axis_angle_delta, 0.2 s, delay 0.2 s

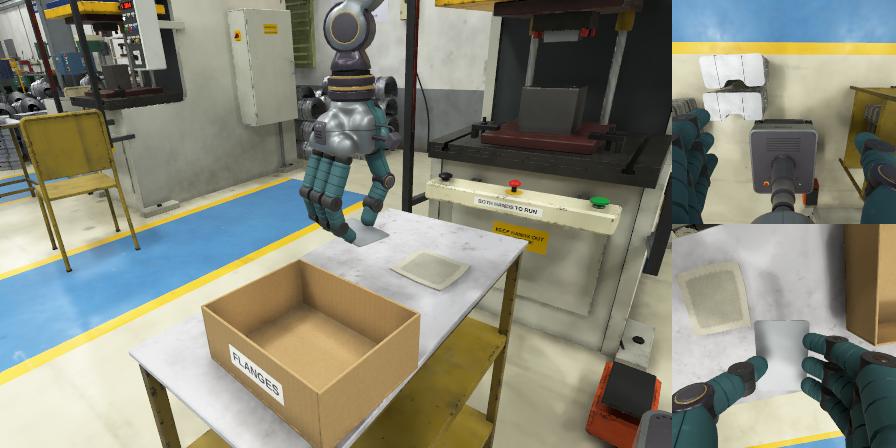R 209 -821 852, 0 0 -100, 97 -24 1, 49, tips 0 -39 232, 37 39 235, 0 39 235, -37 38 235. L 653 -4 1031, 0 0 -100, 0 -100 0, 202, tips 0 120 232, 37 -117 234, 0 -117 234, -37 -117 234. Camera 814 -346 1169, -70 -60 -39, -64 77 -4

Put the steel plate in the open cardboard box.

right position: 4.7 2.0 2.0; rotation: 0.01 0.00 -1.00 16.6; gripper: 3.4; thumb: 0.0 2.8 -1.0; index: 0.0 -1.6 -0.4; middle: 0.0 -1.6 -0.4; ring: 0.0 -1.6 -0.4
left position: 0.0 0.0 0.0; rotation: -0.92 -0.29 -0.26 0.1
